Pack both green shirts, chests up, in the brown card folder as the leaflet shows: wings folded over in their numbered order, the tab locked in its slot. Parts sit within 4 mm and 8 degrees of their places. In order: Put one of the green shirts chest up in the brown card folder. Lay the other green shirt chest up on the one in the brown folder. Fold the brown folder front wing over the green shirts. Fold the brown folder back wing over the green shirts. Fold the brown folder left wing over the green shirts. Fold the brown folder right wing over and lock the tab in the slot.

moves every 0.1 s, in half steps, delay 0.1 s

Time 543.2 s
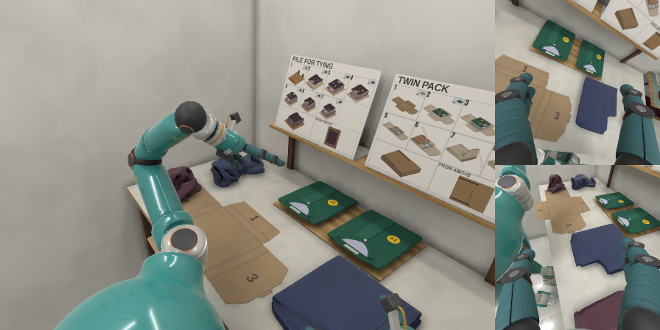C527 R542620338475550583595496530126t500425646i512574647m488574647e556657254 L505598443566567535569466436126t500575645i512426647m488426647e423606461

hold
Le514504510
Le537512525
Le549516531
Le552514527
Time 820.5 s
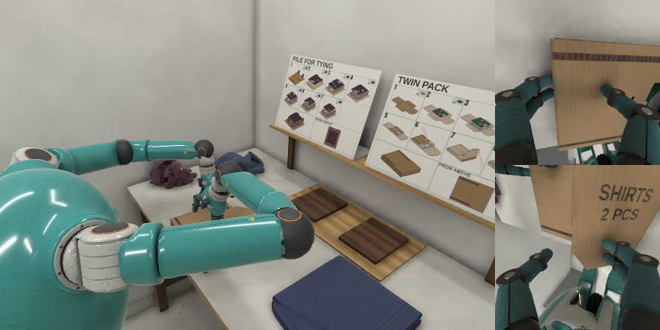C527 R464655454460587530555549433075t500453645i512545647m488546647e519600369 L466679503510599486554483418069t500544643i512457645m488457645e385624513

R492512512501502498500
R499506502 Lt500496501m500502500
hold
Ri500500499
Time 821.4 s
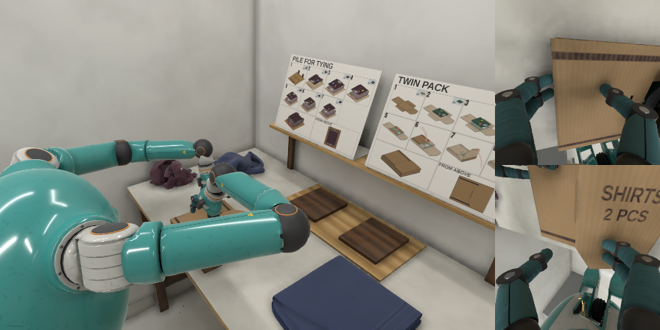C527 R461659458463588530555547431075t500453645i512544646m488546647e518601375 L466679503512598482554478418068t500542644i512457645m488457645e384625513

R500508500 L495490509479500486500
R500510500i500502501 L496492507479500486500t500500499
R500510500 L496494507480500488500i500499500m500501500
L498496506490500493500m500500501
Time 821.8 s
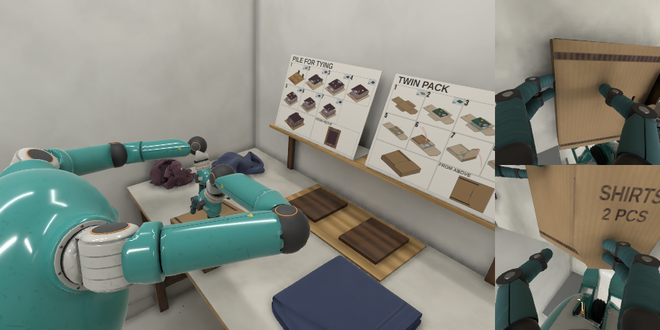C527 R461660458463588530555547431075t500453645i512544646m488546647e518602376 L465677504521592468551462423066t500541644i512458645m488458645e378627514

Lt500501500m500500501
L501500498t500502500m500499500
Ri500502500
R500502500
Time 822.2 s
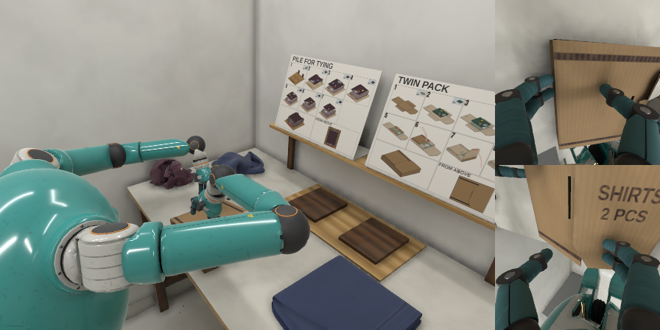C527 R461660458463588530555547431075t500453645i512545647m488546647e518602376 L465676504524590464549457425069t500543644i512457645m488457646e376628515

R500506500 L501502498
R500512500
R500514500 L503502497
R500514500i500503500
R500514500
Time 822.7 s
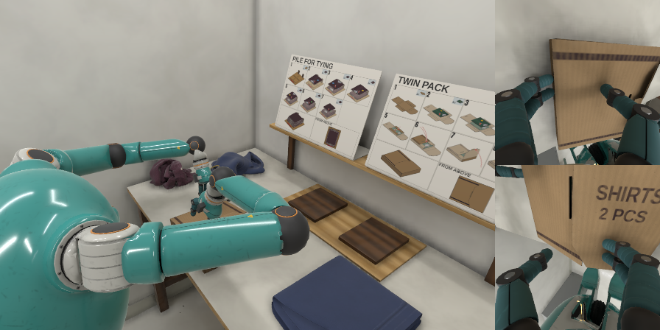C527 R461662458464588530555547431075t500453645i512545647m488546647e517603376 L465676504524590464549457425070t500543644i512457645m488456645e376628515

R500514500 L501500498
R500512500
R500512500 Li500501501m500502500
R500514500i500504500e499500502
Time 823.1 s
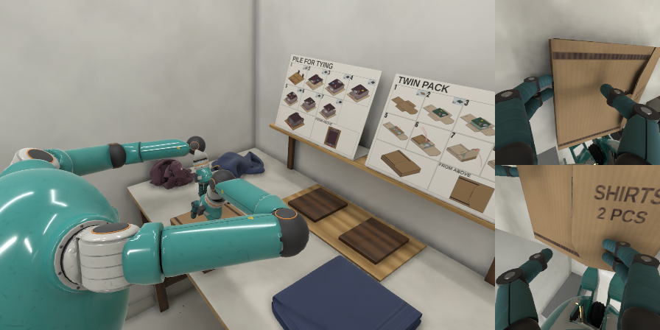C527 R461665458463588530555547431075t500453645i512544647m488546647e517604376 L465676504524590464549457425070t500543644i512456645m488456645e376628515

R500514500 Li500502501
R500512500 Li500502500
R500512500i500504500
R500510500 Lm500502500
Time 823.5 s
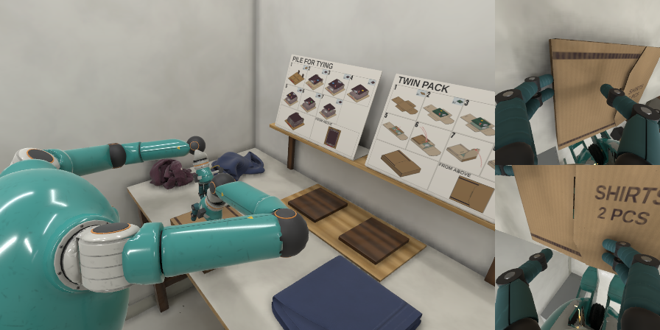C527 R461667458464588530555547431075t500453645i512545647m488546647e517605376 L465676504524590464549457424070t500543644i512456646m488456645e376628515

R500506500 Lm500502500
hold
Ri500504500 Li500502499m500503500
hold
Ri500505500
R502492499i500505501 L497498503
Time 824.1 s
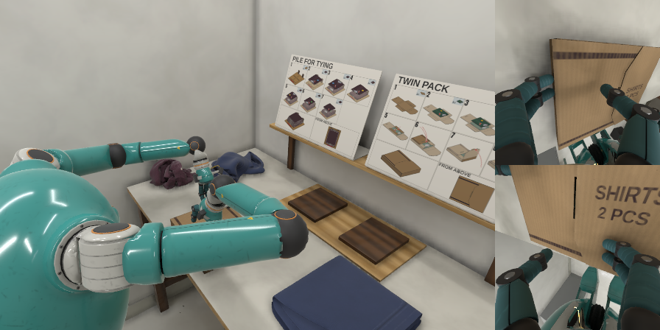C527 R461668458464588530555547431075t500453645i512545646m488546647e517605376 L465676504524590464549457425069t500543644i512457645m488457645e376628515

R504476495 L493496510
R510454486i500501500 L487482523i500500501m500501500
R516440473i500497500 L480468532m500499500
R519434449501498502500 L474448538m500498500
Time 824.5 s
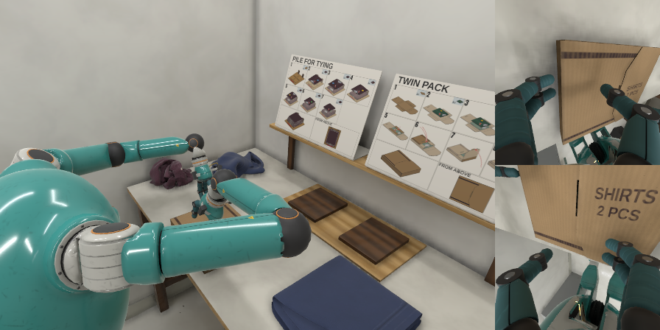C527 R463661456464588531555547431077t500453645i512549647m488546647e518603374 L463674507524590464549457425068t500543644i512458645m488459645e375627515

R518436428505494505500i500497500 L471438542i500499500
R516450428507492506500 L475444537
R511468439504492507500 L483460524
R509478446502492507500 L488472521
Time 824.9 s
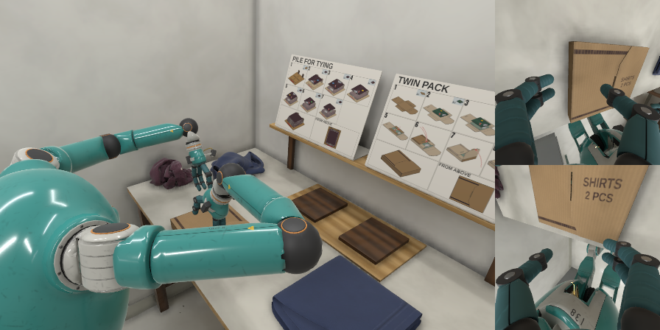C527 R466649441460586532556551435076t500453645i512546647m488546647e519595357 L458662515525590464549457425069t500543644i512457646m488457645e371621518

R511480447503494505500 L488474520
R512482445505494505500 L492482512
R510486445505492505500
R512490445505494505500
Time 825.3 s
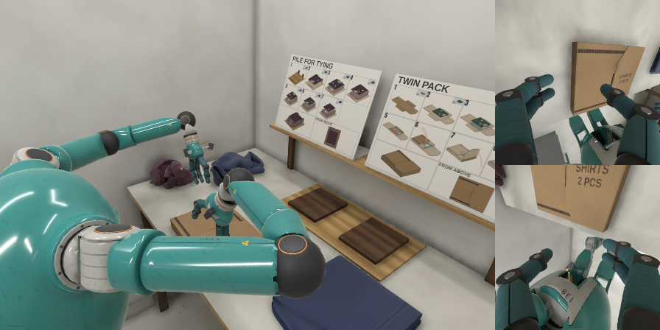C527 R468644429455583533557556440076t500453645i512546647m488546647e517592341 L455657518524590464549456425069t500543644i512457646m488457645e370618519

R512492443505494505500
R516492428504490507500
R519492412504488507500
R515496434503492505500
